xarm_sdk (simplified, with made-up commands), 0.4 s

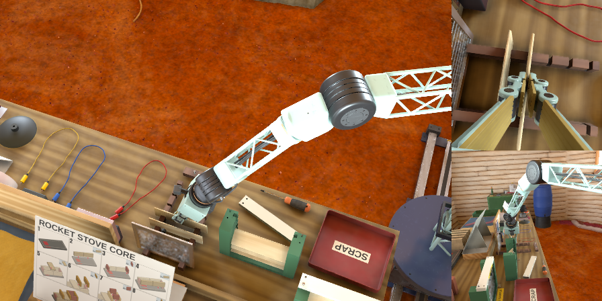R 1010 549 63, 41 0 -91, 0 -100 0, 4. Base. Camera 539 1312 1822, 20 -51 -84, -93 -36 0
arm.set_servo_cartesian([1010.5, 548.9, 63.3, -179.8, -23.9, -0.3])
arm.set_gripper_position(18)
base.move(0.0, 0.0, 0.0)

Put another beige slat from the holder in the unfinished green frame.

arm.set_servo_cartesian([1008.4, 537.2, 137.2, -180.6, -25.0, -0.6])
arm.set_gripper_position(0)
base.move(0.2, 0.0, 0.0)
